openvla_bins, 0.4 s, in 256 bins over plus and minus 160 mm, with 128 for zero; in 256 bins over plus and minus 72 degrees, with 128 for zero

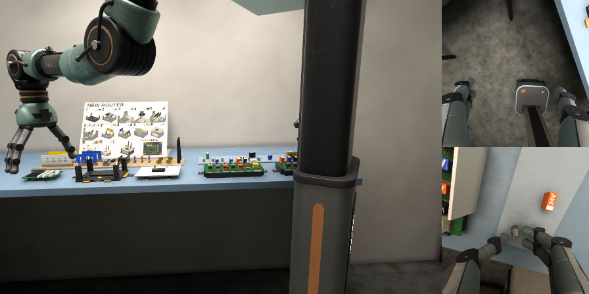R 402 8 1256, 1 97 22, -43 -20 88, 21, tips 0 -20 146, 12 18 147, -12 18 147. L -456 33 702, 1 98 21, 49 -19 85, 126, tips 0 75 145, 12 -74 147, -12 -74 147. Base. Camera 334, -1 -98 -21

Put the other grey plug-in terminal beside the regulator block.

128 133 128 128 129 128 43 128 128 128 128 128 128 128 128 128 128 128 128 128 128 128 255 128 128 128 128 128 128 128 128 128 128 128 128
